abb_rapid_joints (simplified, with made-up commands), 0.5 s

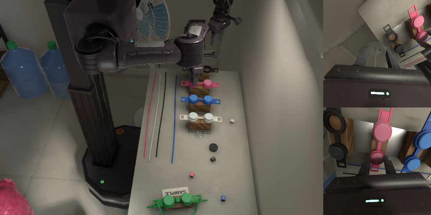R joints 92 -9 -110 85 -70 3 163, 379 113 88, 1 0 -100, 36 -93 1, 35. L joints 122 54 -129 108 -73 14 106, 460 287 196, 0 0 -100, -55 -83 0, 47. Torso joints 764. Base. Camera 425 -903 1057, -13 64 -76, 98 19 -1
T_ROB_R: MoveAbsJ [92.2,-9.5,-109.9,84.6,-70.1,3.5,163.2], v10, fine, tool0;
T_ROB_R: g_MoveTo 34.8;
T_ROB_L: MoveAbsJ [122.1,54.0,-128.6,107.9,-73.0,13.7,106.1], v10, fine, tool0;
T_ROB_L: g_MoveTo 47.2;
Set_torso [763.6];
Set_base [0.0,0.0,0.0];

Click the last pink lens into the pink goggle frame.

T_ROB_R: MoveAbsJ [89.8,-10.6,-112.1,81.5,-68.4,2.8,161.5], v30, fine, tool0;
T_ROB_R: g_MoveTo 0.3;
T_ROB_L: MoveAbsJ [121.8,53.5,-128.8,106.7,-72.9,14.2,105.3], v10, fine, tool0;
Set_torso [761.8];
